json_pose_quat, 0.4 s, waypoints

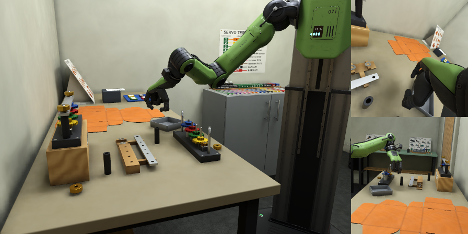R 440 -505 95, -1 -3 -100, -16 -99 3, 22, tips 16 21 106, 17 73 108, 7 44 74, -10 40 66. Base. Camera 1215 44 312, -83 -50 -24, -52 86 0
{"arm": {"position": [0.440, -0.505, 0.095], "rotation": [0.014, 0.997, -0.080, -0.004], "gripper": 0.022, "thumb": [0.016, 0.021, 0.106], "index": [0.017, 0.073, 0.108], "middle": [0.007, 0.044, 0.074], "ring": [-0.010, 0.040, 0.066]}, "base": [0.000, 0.000, 0.000]}

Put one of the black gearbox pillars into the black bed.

{"arm": {"position": [0.439, -0.543, 0.087], "rotation": [0.016, 0.986, -0.167, -0.004], "thumb": [0.016, 0.020, 0.106], "index": [0.016, 0.073, 0.107], "middle": [0.007, 0.044, 0.073], "ring": [-0.010, 0.040, 0.065]}}
